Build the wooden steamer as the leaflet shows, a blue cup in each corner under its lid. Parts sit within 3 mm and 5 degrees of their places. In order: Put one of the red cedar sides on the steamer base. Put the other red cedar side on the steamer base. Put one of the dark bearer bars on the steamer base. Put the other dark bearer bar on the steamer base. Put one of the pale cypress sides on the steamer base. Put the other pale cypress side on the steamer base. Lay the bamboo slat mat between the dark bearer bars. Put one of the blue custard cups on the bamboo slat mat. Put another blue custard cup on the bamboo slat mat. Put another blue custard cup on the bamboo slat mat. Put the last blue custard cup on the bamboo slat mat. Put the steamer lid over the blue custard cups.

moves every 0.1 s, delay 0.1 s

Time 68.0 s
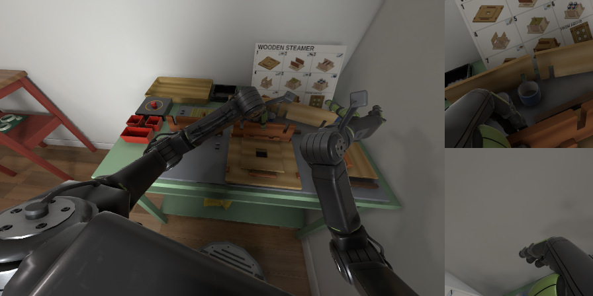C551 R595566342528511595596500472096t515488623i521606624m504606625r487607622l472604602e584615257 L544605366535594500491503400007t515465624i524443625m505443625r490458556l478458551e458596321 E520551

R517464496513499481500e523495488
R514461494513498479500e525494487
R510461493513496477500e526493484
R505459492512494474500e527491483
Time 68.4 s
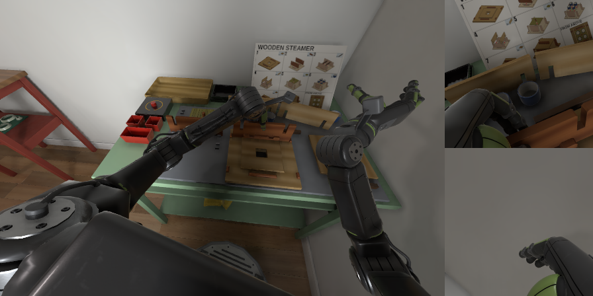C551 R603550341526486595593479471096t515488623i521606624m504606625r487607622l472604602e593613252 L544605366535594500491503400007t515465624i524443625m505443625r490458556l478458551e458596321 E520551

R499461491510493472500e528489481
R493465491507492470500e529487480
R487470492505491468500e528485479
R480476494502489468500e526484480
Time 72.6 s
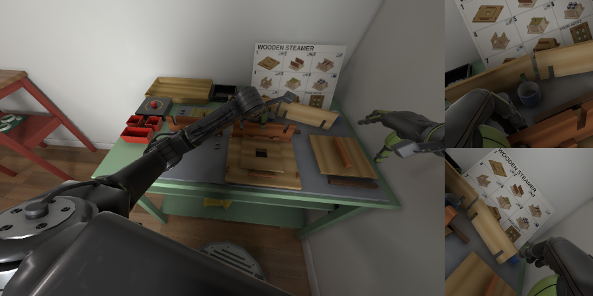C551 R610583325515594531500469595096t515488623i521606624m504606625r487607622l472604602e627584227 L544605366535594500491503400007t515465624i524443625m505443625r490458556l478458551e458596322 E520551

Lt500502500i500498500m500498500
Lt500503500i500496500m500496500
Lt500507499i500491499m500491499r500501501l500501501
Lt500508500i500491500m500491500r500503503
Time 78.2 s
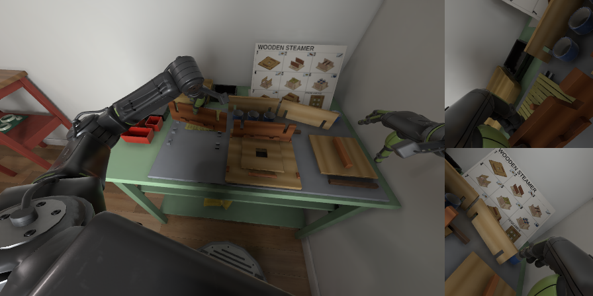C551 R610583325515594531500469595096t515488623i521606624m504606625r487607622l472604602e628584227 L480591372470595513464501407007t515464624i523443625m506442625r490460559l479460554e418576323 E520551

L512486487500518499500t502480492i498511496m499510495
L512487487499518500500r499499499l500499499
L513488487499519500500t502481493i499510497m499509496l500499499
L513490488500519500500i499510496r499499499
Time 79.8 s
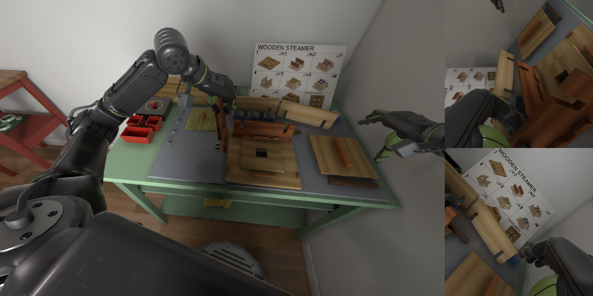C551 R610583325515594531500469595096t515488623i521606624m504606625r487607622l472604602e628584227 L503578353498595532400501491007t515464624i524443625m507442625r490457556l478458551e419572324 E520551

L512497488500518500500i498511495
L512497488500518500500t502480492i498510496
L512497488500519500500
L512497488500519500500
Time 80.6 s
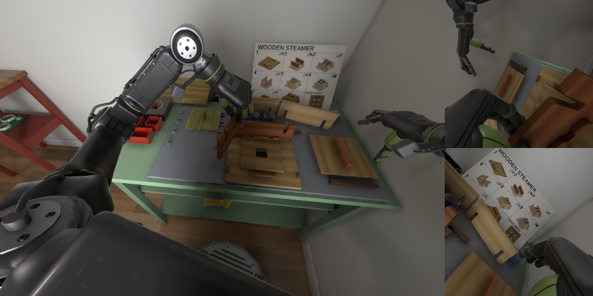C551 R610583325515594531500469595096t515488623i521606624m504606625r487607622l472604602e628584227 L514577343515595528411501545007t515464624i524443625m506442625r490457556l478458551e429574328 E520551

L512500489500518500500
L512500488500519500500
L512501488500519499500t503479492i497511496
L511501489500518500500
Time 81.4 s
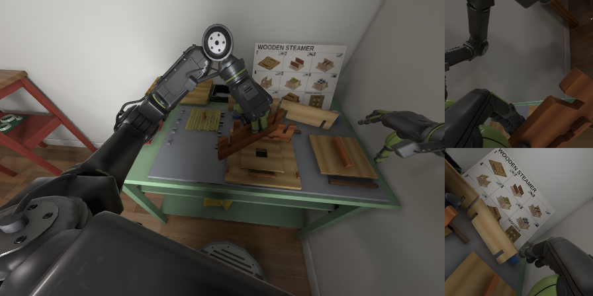C551 R610583325515594531500469595096t515488623i521606624m504606625r487607622l472604602e628584227 L526579334527595516448501585007t515464624i523442625m506442625r490457556l478458551e444574331 E520551

L512506488500518500500
L512507489500518500500e519497501
L512509489500519500500e516492502
L512512490500519500500e516494501
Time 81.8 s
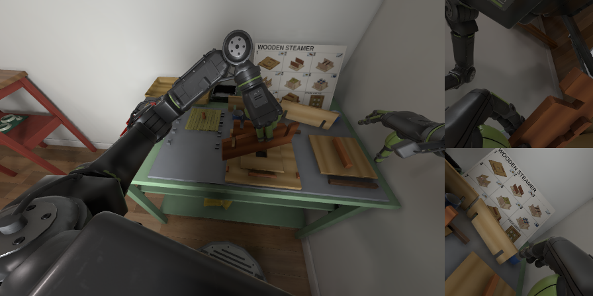C551 R610583325515594531500469595096t515488623i521606624m504606625r487607622l472604602e628584227 L532582329530595508473501596007t515464624i523442625m506442625r490457556l478458551e453574331 E520551

L512515489500518500500e517497500
L511520489500517500500e515497500
L510527491500516500500t502480493e513502498
L508530493500513499500e512509496
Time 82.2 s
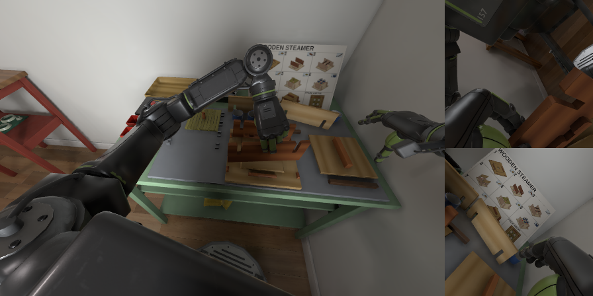C551 R610583325515594531500469595096t515488623i521606624m504606625r487607622l472604602e627584227 L537590325531595500499501600007t515464624i523442625m506442625r490457556l478458551e460572332 E520551

L504525495500507499500e506511496
L500516497500503500500e502507498
L498507499t502481493i498510496m499509496
R498498499
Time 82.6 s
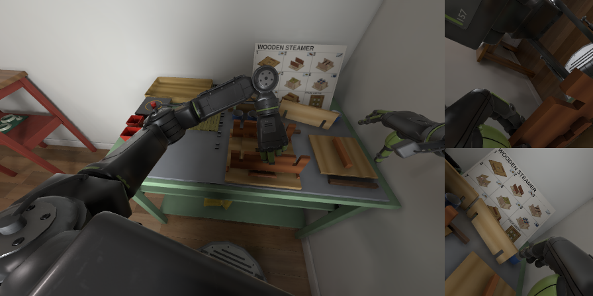C551 R609583325515594531500469595096t515488623i521606624m504606625r487607622l472604602e627584227 L539600323531595496510501600007t515464624i523442625m506442625r490457556l478458551e463575330 E520551

Lt502483493
hold
hold
Lt502480493i499511496
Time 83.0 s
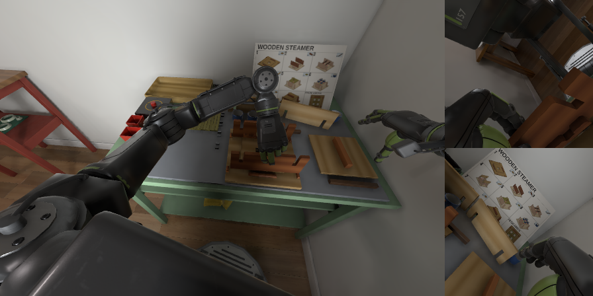C551 R609582325515594531500469595096t515488623i521606624m504606625r487607622l472604602e627584228 L539600323531595496509501600007t515464624i523443625m506443625r490457556l478458551e463576330 E520551

L498499500t502478491i498512495m500510495
Lt502477491
Lt502478491
hold
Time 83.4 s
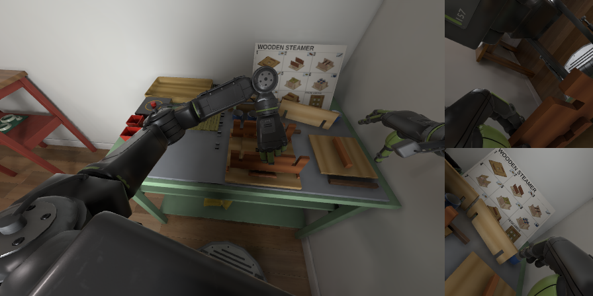C551 R609582325515594531500469595096t515488623i521606624m504606625r487607622l472604602e627584228 L539600323531595496509501600007t515464624i523443625m506443625r490457556l478458551e463576330 E520551

hold
L498503499499500500500
L497508499498501500500
L497509499
L498506499
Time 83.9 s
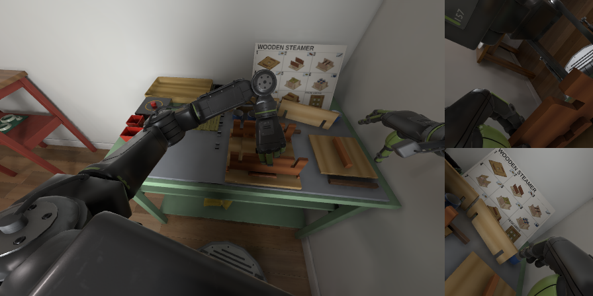C551 R609582325515594531500469595096t515488623i521606624m504606625r487607622l472604602e627584228 L538603323531595494510503599007t515464624i523443625m506443625r490457556l478458551e462577330 E520551

L499505499
L499504499
L498502500
hold
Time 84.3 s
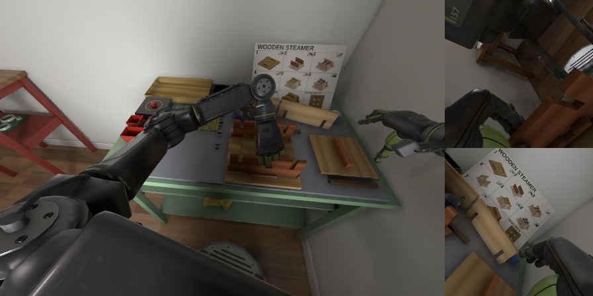C551 R609582325515594531500469595096t515488623i521606624m504606625r487607622l472604602e627584228 L538605323531595494510502599007t515464624i523443625m506443625r490457556l478458551e462578330 E520551

Lt502479492i499511496
L499499499
hold
hold
hold
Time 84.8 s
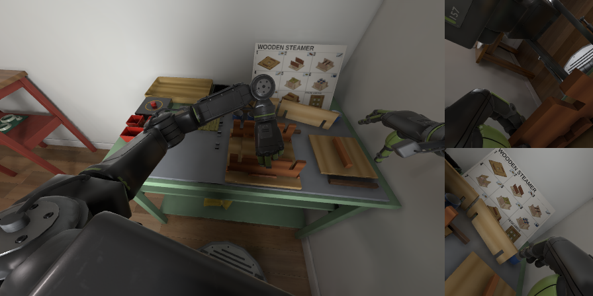C551 R609582325515594531500469595096t515488623i521606624m504606625r487607622l472604602e628584228 L538605323531595495510502599007t515464624i524443625m506443625r490457556l478458551e462579330 E520551

L499500499t502480493i498510496m499509496
Lt502481493
hold
Lm500509496
hold
Lt501490497i499505498m500505498
Lt499500500i500501500m499500500
Lt500502500i500498500m499498500
Lt500504500i500496500m500496500
Lt500508500i500490500m500490500r500501502l500501501
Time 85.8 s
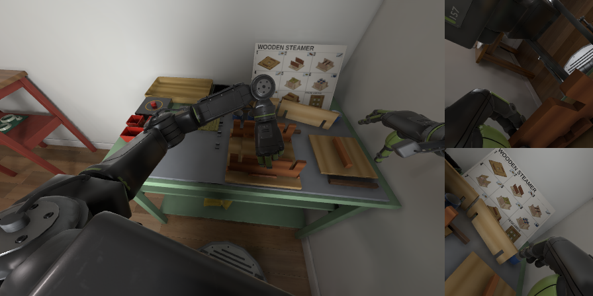C551 R609582325515594531500469595096t515488623i521606624m504606625r487607622l472604602e628584228 L538605323531595495510502599011t514467624i524442625m505441625r490457556l478458551e462579330 E520551

Lt501508500r500504504l500501504
L499499499t500505500m501495500r500501505l500501503
Li499498500r500501503l501501505
Lm501500500r500499504l500500503
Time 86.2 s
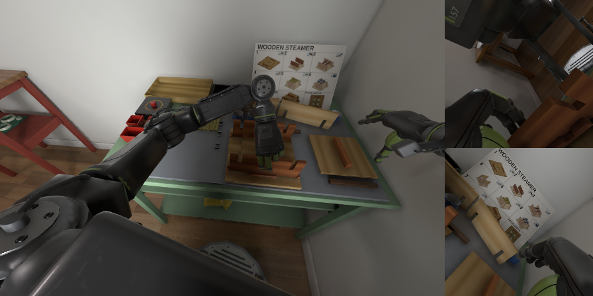C551 R609582325515594531500469595096t515488623i521606624m504606625r487607622l472604602e627584228 L538606323531595494510502599027t515474624i524432625m506432625r490459560l478460554e462579330 E520551

Ll500500503
L499494499r500499503l500500502
L499484499r500500502
L497477501500497501500
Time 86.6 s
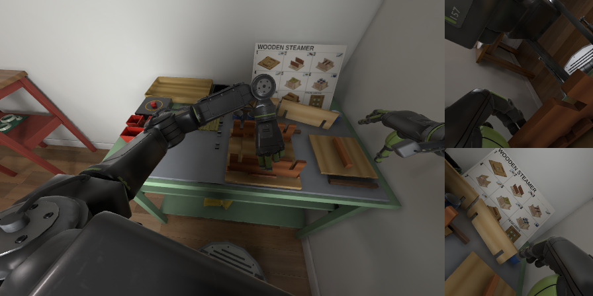C551 R609582325515594531500469595096t515488623i521606624m504606625r487607622l472604602e627584228 L539604323531595495510502599028t515475624i523432625m507432625r490458564l478460558e462578330 E520551

L493475504501492502500r500501501l501501501
L489480507502487502500r500501501
L487486509502484502500
L486491510502482502500
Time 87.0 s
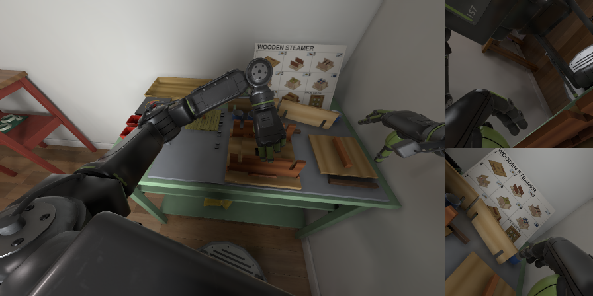C551 R609582325515594531500469595096t515488623i521606624m504606625r487607622l472604602e627584228 L535595325529596500496501600028t515475624i523432625m507432625r490459565l479461559e459574331 E520551

L486493511502481502500r500500501
L485494511502481502500e476495501
L485494511502482501500
L485495511501482500500
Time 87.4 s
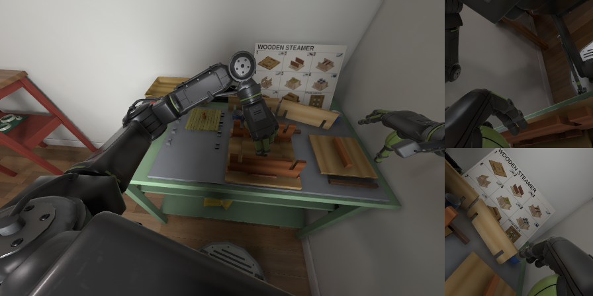C551 R609582325515594531500469595096t515488623i521606624m504606625r487607622l472604602e628584228 L530593330524596511469497595028t515475624i523432625m507432625r490460566l479461559e450573332 E520551

L485495511500482500500
L485495511500481500500
L486496511500481500500
L486496511500482499500
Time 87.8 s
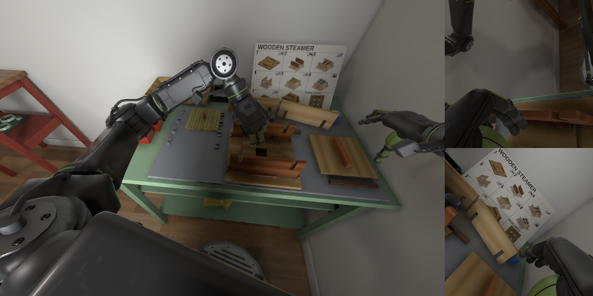C551 R610582325515594531500469595096t515488623i521606624m504606625r487607622l472604602e628584227 L524591336520596517444497583028t515475624i523432625m507432625r490460566l479461559e440573331 E520551

L485495512500482498500
L485495512499482498500
L485496512499482498500
L486496511499482498500
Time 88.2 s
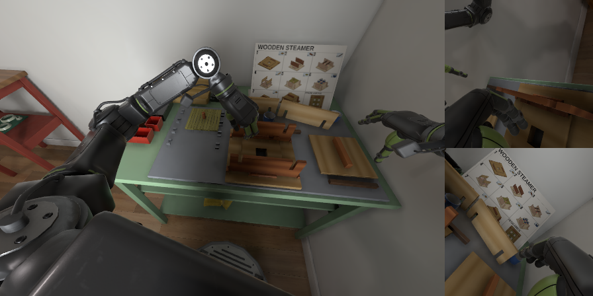C551 R610582325515594531500469595096t515488623i521606624m504606625r487607622l472604602e628584227 L518589341517596521424500565028t515475624i523432625m507432625r490460566l479461559e431572329 E520551

L486496511499482497500
L486496512499482497500e478496492
L486496511499482497500
L485496511499482496500
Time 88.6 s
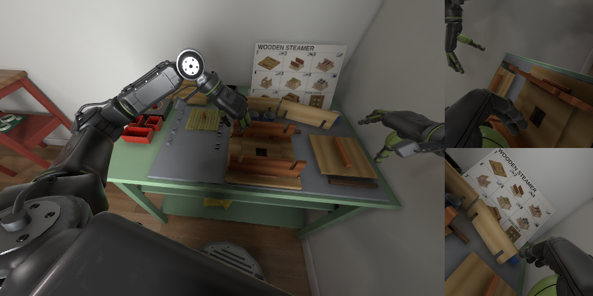C551 R610582325515594531500469595096t515488623i521606624m504606625r487607622l472604602e628584228 L512588347515596524409504542028t515475624i523432625m507432625r490460566l479461559e422572325 E520551

L486496511498483496500
L486496512498483496500
L486496512499483496500
L485496511499483496500
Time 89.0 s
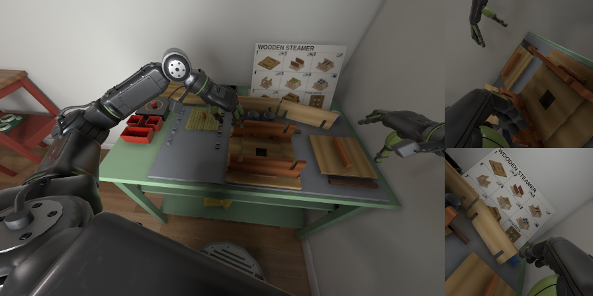C551 R610582325515594531500469595096t515488623i521606624m504606625r487607622l472604602e628584228 L506586352514596525402510517028t515475624i523432625m507432625r490460566l479461559e414571321 E520551

L486496510498483496500
L486496511498483495500
L486497511499483495500
L486497511499483495500
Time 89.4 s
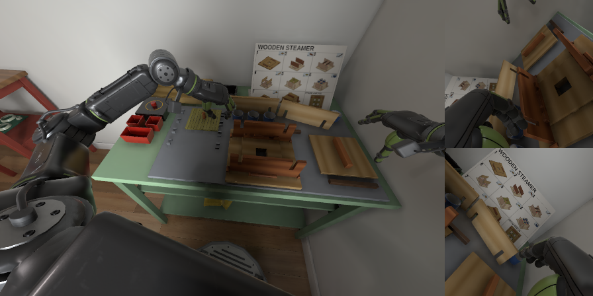C551 R610582325515594531500469595096t515488623i521606624m504606625r487607622l472604602e628584228 L500585357514596526402517491028t515475624i523432625m507432625r490460566l479461559e407570317 E520551

L486496511499483495500
L486496512499483496500
L486496512499483496500
L487497511499483496500
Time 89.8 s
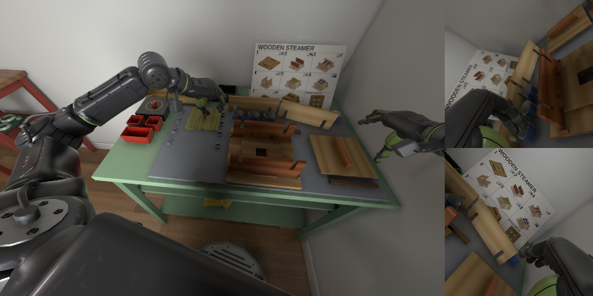C551 R610582325515594531500469595096t515488623i521606624m504606625r487607622l472604602e628584228 L494584363514595528410524464028t515475624i523432625m507432625r490460566l479461559e401569312 E520551

L486497511499482495500
L486496511499482496500
L486496510500482496500
L487496510500483497500
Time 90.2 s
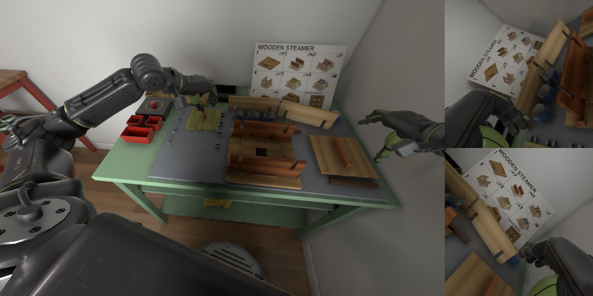C551 R610582325515594531500469595096t515488623i521606624m504606625r487607622l472604602e628584228 L489583368513595530422528444028t515475624i523432625m507432625r490460566l479461559e399568311 E520551

L488497510500484497500
L490497509500487498500
L493498505500491499500
L496498502500494500500
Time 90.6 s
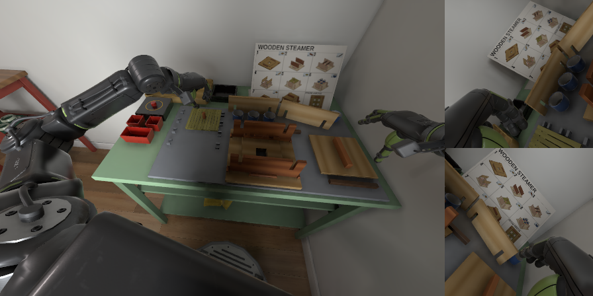C551 R610582325515594531500469595096t515488623i521606624m504606625r487607622l472604602e628584228 L484582372510594532437531429028t515475624i523432625m507432625r490460566l479461559e398569310 E520551

hold
L500499499501500500500
hold
L499499499500500500500
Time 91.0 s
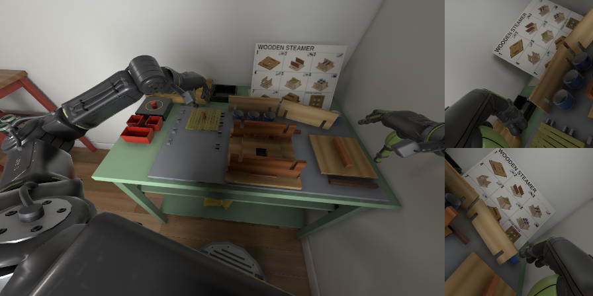C551 R610582325515594531500469595096t515488623i521606624m504606625r487607622l472604602e628584228 L483582372509594532439531427028t515475624i523432625m507432625r490460566l479461559e398569310 E520551

B501503496
B503514486
B507528471
B512541457
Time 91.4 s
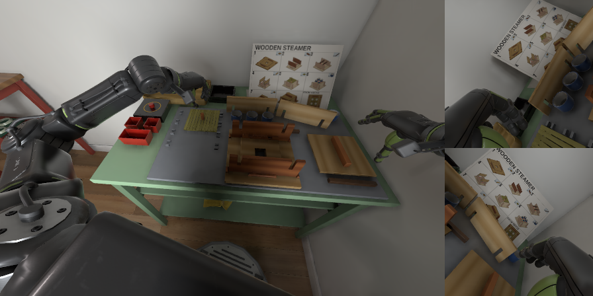C551 R609583326515594531500468595096t515488623i521606624m504606625r487607622l472604602e627584230 L483581373508594533439531427028t515475624i523432625m507432625r490460566l479461559e397569309 E520551

B515550448
B515554444
B515552445
L503498498 B513545452
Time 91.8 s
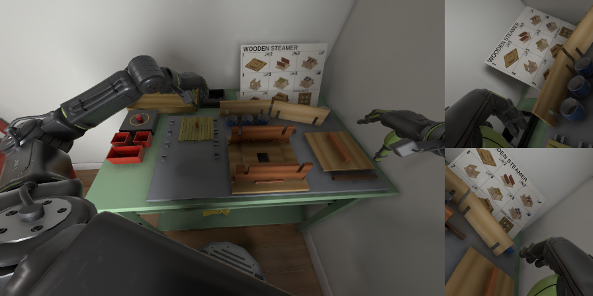C551 R610582325516594531500469595096t515488623i521606624m504606625r487607622l472604602e631584229 L483582373509594532440531426028t515475624i523432625m507432625r490460566l479461559e399569306 E520551

B510534464
B505520478
hold
hold
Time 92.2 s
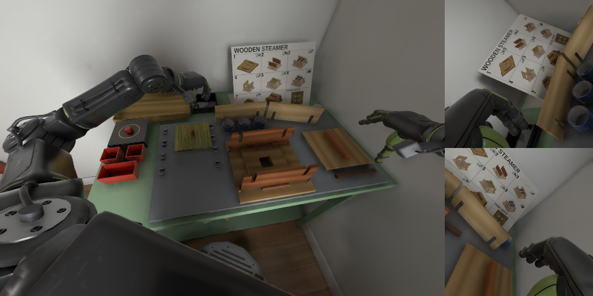C551 R611582325516594531500469595096t515488623i521606624m504606625r487607622l472604602e630584226 L484582372509594532439531427028t515475624i523432625m507432625r490460566l479461559e400569308 E520551

hold
hold
hold
hold
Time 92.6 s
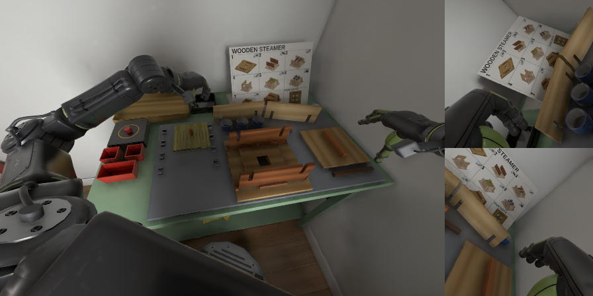C551 R609582325515594531500469595096t515488623i521606624m504606625r487607622l472604602e627584228 L483582373509594532439531427028t515475624i523432625m507432625r490460566l479461559e398569310 E520551

hold
hold
hold
hold
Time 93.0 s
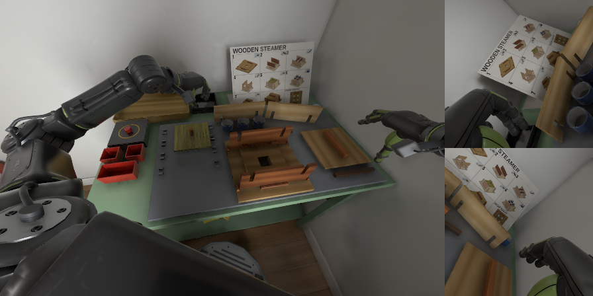C551 R610582325515594531500469595096t515488623i521606624m504606625r487607622l472604602e628584228 L483582372509594532439531427028t515475624i523432625m507432625r490460566l479461559e398569310 E520551

hold
Ri501500500r500495501
Rm501500500r500472499l501485506
Ri502500500m502500500r501440477l505454502
Rr502442452l507437477
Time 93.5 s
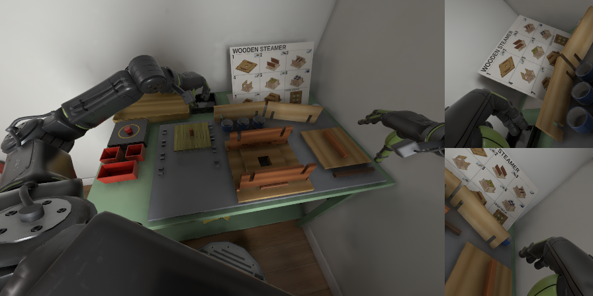C551 R610582325515594531500469595096t515488623i522606624m504606625r487588622l473595607e628584228 L483582373509594532439531427028t515475624i523432625m507432625r490460566l479461559e398569310 E520551

Rr505467448l506453454
Rr503492468l504482458
Rr500499492l500499479
Rr500500498l501500496
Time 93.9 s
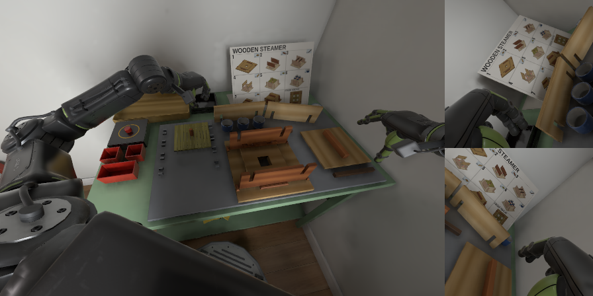C551 R610582325515594531500469595096t515488623i523606624m506606625r490540570l478538567e628584228 L483582373509594532439531427028t515475624i523432625m507432625r490460566l479461559e398569310 E520551

Rt500509501i501487501m500491500r499500498l501500497
R501499499499500500500t500512501i501485501m500488500
R502500499498499501500t500513501i500487500m500488500r500500498l500501498
R503502499498499501500t500512500i500489500m500488500
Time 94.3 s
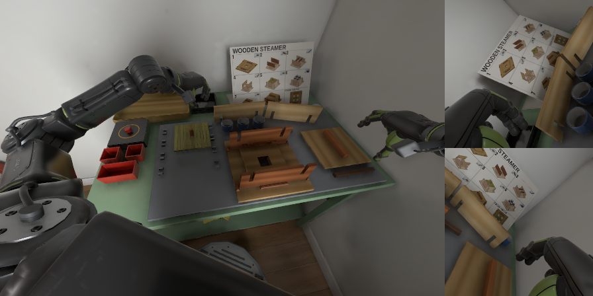C551 R610582325515594530500469595086t515495624i524594626m506599625r490540567l479538560e628584228 L483582373509594532439531427028t515475624i523432625m507432625r490460566l479461559e398569310 E520551

R505504498498498501500t500513500i500488500m500488500
R506507498497498502500t500512500i500488500m500488500
R507509498496498502500t500512500i500488500m500488500
R508512499495497502500t500511500i500489500m500488500
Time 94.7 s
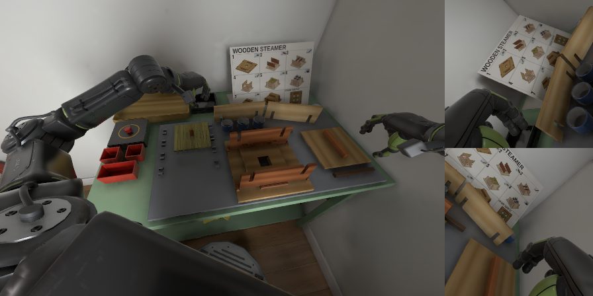C551 R612585325513595527498473596056t515511624i524580625m506584625r490540566l479539560e628584227 L483582373509594532439531427028t515475624i523432625m507432625r490460566l479461559e398569310 E520551

R509514499494497502500t500510500i500495500m500488500
R510516499494497503500t500508500i500496500m501495500
R510517498494497503500t500503500m501496500
R510518498494496502500t500499500i500499500m500499500
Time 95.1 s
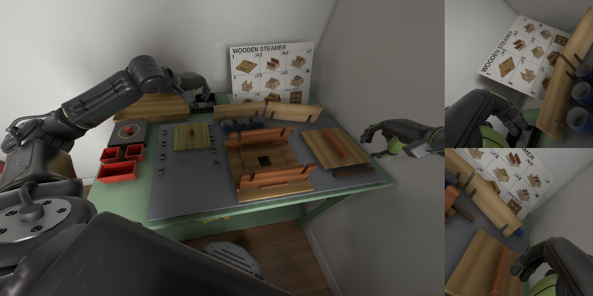C551 R616591325508598520495481598033t515523624i524570625m506570625r490540566l479539560e628584226 L483582373509594532439531427028t515475624i523432625m507432625r490460566l479461559e398569310 E520551

R510518498494496502500t501508498i499495499m500494498r500501499l500500499
R510519499494497502500t500503499i500498499m500498499r500501500l501500500
R509519499494497502500t501509498i499495499m500496499r500500498l500500498
R508519499495497502500t499497501i500502501m500502501r500500501l500500501
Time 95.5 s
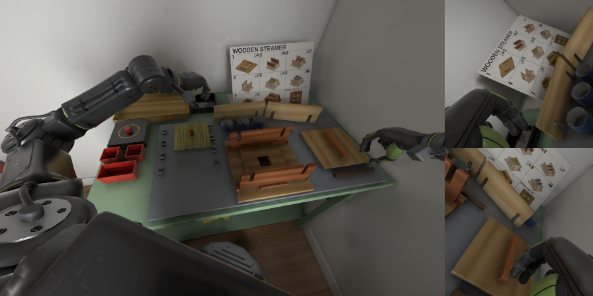C551 R620599324504599511490490599023t516528623i523566625m506566624r490541565l479539559e628584226 L483582373509594532439531427028t515475624i523432625m507432625r490460566l479461559e398569310 E520551

R508518499496498501500
R507518498496498501500l500500501
R506516498496498501500
R504515499497498501500
